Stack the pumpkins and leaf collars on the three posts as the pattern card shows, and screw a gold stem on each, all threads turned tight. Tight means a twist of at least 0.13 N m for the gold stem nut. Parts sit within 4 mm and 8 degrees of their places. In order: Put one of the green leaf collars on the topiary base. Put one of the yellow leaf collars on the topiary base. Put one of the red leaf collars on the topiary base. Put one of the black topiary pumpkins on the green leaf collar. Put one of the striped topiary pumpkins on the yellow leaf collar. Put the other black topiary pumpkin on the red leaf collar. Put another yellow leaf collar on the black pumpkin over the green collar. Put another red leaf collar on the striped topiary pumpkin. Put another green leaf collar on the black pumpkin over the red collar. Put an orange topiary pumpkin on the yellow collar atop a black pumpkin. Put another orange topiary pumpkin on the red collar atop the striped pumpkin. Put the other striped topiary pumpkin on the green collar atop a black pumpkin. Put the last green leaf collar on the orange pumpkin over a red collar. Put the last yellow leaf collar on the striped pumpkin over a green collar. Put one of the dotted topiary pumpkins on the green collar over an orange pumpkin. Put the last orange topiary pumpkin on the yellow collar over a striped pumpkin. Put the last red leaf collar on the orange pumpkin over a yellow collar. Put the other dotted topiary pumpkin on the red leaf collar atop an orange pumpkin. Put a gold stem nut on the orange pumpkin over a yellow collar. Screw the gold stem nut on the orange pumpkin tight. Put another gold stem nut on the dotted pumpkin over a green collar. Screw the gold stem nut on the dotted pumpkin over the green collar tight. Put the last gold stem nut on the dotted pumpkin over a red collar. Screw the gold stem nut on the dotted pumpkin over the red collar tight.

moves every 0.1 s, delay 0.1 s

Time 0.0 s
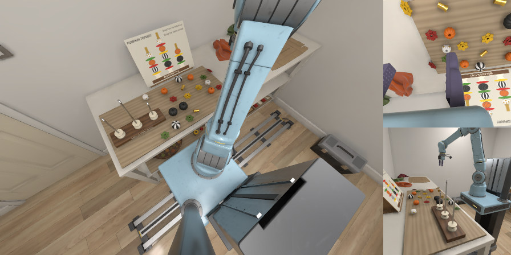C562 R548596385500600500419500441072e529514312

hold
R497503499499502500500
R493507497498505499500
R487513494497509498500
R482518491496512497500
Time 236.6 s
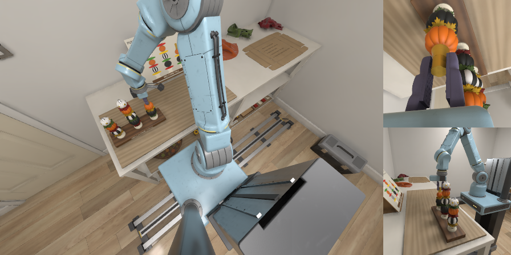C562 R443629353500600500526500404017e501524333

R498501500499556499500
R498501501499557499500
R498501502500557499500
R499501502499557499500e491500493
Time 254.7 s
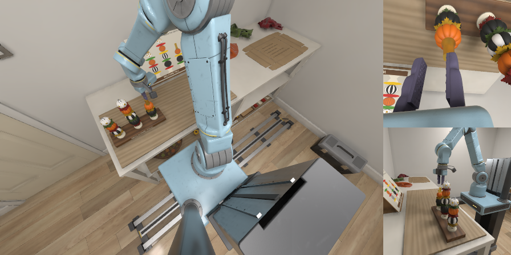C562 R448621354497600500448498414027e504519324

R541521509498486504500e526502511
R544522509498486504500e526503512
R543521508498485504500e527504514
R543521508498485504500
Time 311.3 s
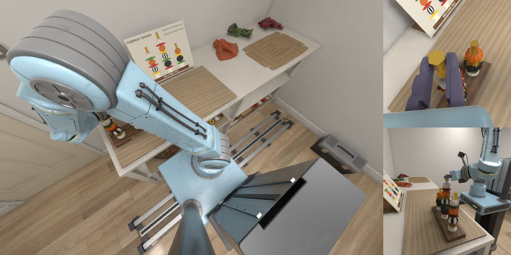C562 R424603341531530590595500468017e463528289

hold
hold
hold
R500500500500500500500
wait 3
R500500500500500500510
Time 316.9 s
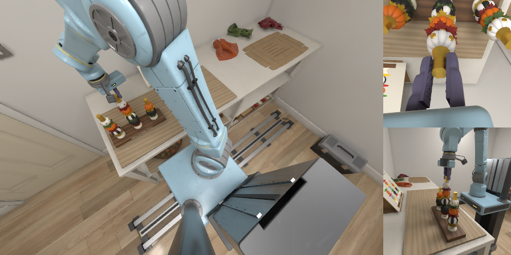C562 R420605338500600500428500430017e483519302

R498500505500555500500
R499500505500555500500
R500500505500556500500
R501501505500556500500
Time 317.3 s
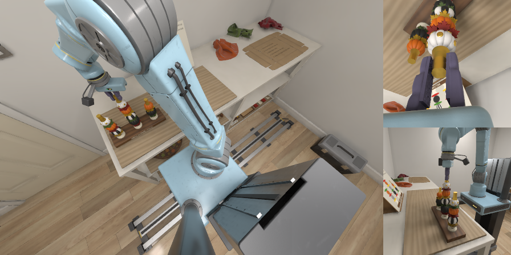C562 R419605340500600500400500505017e481519299

R502500505500555500500
R503500504500555500500
R504501503500556500500
R504500502500556500500
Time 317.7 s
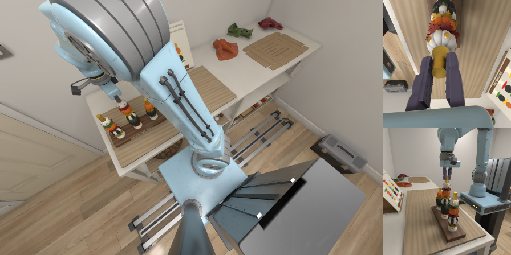C562 R420605341500600500445500583017e478520295

R505500501500556500500
R505500500500556500500
R504500500500544500500e493503487
R502500500500523500500e495502492
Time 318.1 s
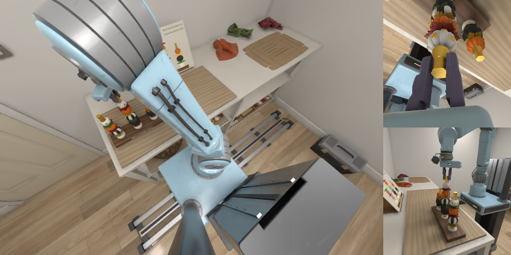C562 R422605342500600500523500597017e475521290

hold
R501500500500501500500
hold
hold
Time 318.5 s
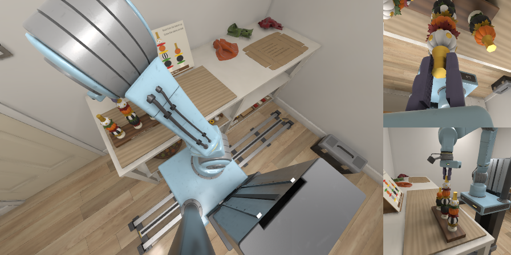C562 R422605342500600500535500594017e475521290

R500500500500498500510
R500500500500493500500
R499500502500475500500
R497500504500456500500
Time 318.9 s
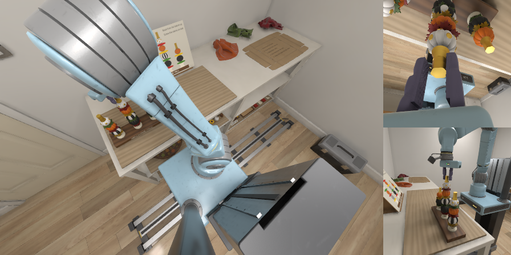C562 R422605342500600500519500598027e475521291

R495500504500446500500
R494500500500444500500
R494500497500444500500
R494500496500443500500
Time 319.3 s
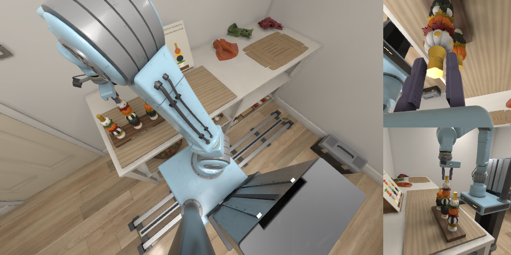C562 R420605342500600500450500587027e477521295

R495500496500442500500
R497500495500443500500
R499500494500443500500
R500500493500444500500
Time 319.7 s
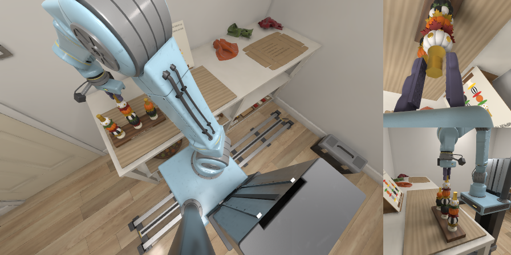C562 R418605341500600500402500519027e479520299

R501500493500444500500
R502500494500445500500
R503500495500445500500
R504500496500446500500
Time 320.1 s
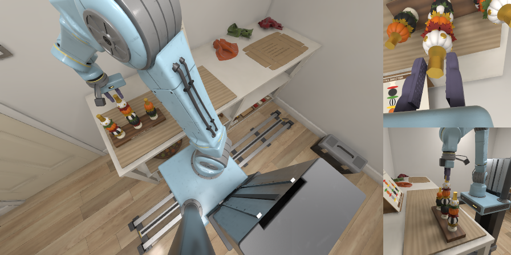C562 R419605338500600500420500439027e482519302

R505500497500446500500
R506500498500447500500
R506500499500448500500
R506500500500449500500
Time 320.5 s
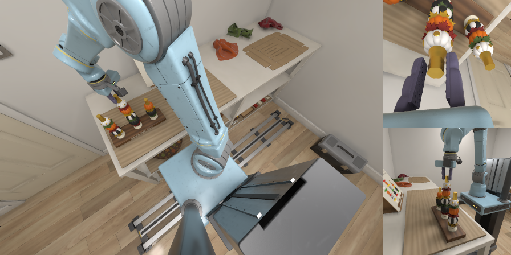C562 R421605337500600500498500400027e487518305

R506500501500449500500
R506500502500449500500e505499502
R505500503500449500500
R503500504500450500500
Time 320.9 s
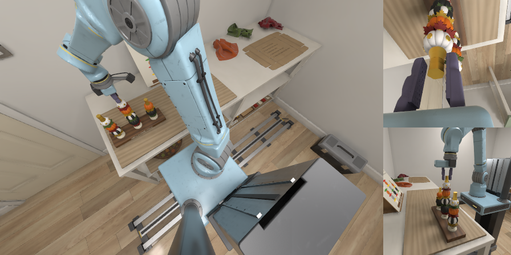C562 R423605337500600500568500427027e489517306

R501500506500450501500
R499500506499450501483
R499500504500465500500
R499500502500488500500
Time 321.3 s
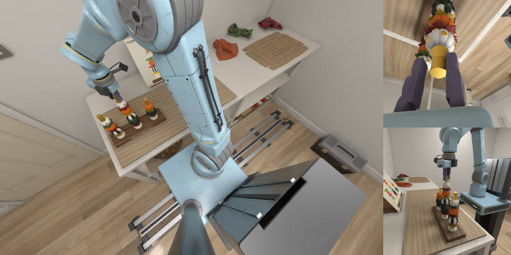C562 R424605339500600500599500485020e490518310

R498500499500515500500
R498500497500538500500
R498500497500550500500
R497500497500553500500
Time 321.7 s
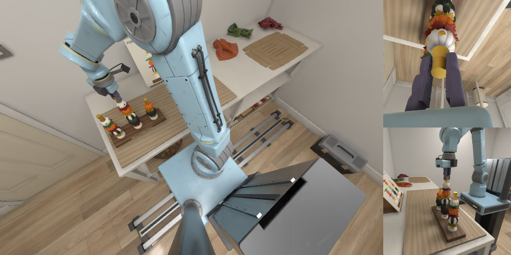C562 R423605339500600500588500453017e489518309

R496500498500552500500
R496500498500552500500
R496500499500552500500
R496500499500553500500
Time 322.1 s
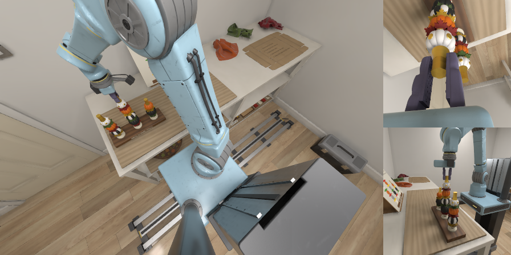C562 R422605338500600500521500402017e487518306

R495500500500553499500
R496500501500553499500
R496500502500554500500
R496500503500554500500
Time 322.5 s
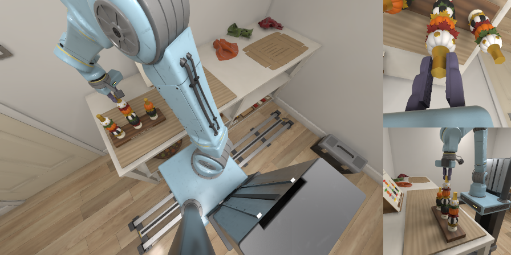C562 R420605338500600500444500417017e484518303

R497500503500554500500
R498500504501554500500e492502491
R498500504500554500500
R499500504500554500500
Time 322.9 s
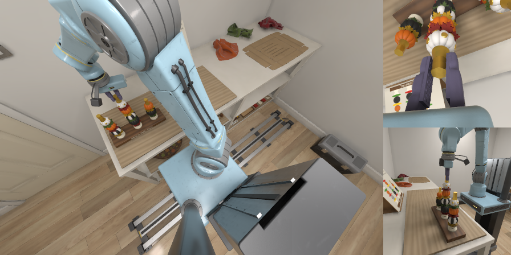C562 R419605339500600500401500483017e481519300

R500500504500554500500
R501500504500554500500
R502500504500555500500
R502500504500556500500
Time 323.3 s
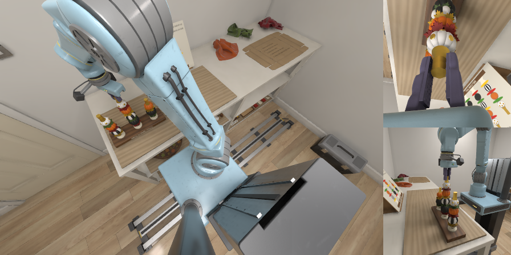C562 R420605341500600500420500561017e479520297

R503500503500556500500
R504500502500556500500
R504500501500556500500
R504500500500558500500
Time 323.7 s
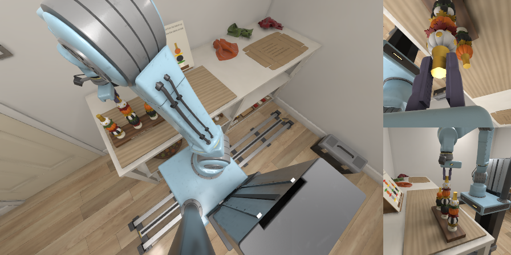C562 R421605342500600500493500600017e477520293

R503500500500546500500e492503487
R501500500500523500500
R500500500
hold
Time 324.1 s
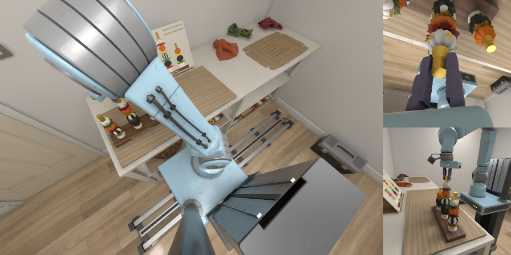C562 R422605342500600500535500594017e475521290

hold
R500500500500498500510
R499500501500493500500
R498500503500475500500
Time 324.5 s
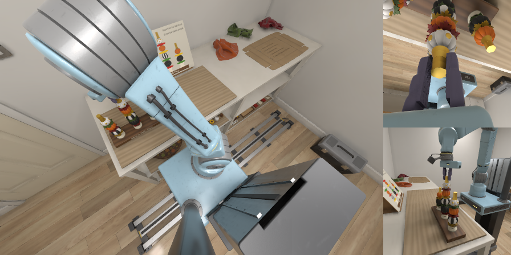C562 R422605342500600500533500595025e475521290

R496500504500456500500
R495500503500447500500
R494500500500444500500
R494500497500443500500
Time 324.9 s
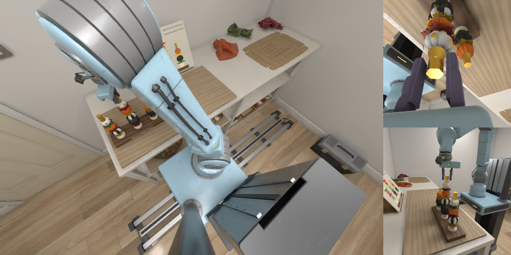C562 R420605343500600500459500591027e477521295

R495500496500444500500
R496500495500443500500
R497500495500443500500
R499500494500443500500
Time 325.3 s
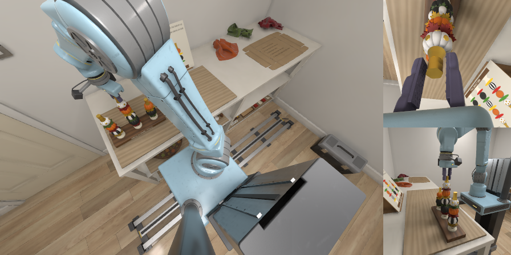C562 R418605341500600500408500539027e478520298

R500500493500444499500
R501500493500443499500
R502500494500445500500
R504500495500446501500
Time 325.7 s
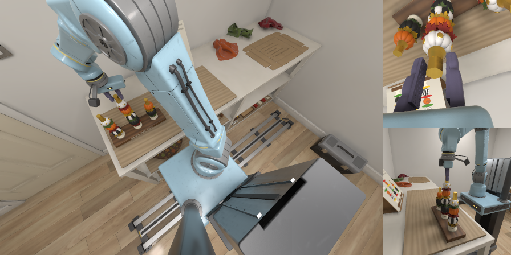C562 R418605338500600500410500457027e481519301

R504500496500446500500
R505500497500447500500
R505500498500447500500
R506500499500448500500
